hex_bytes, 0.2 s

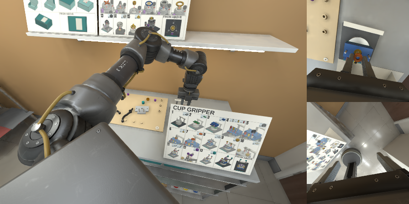R 538 262 66, 0 100 0, 72 0 -69, 110. L 195 506 491, 0 100 0, 99 0 -16, 26. Base. Head 44 44. Camera 638, 0 70 72, 100 0 0

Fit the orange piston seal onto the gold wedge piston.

80080080080080080000080380083A800800800FFF800800800800800
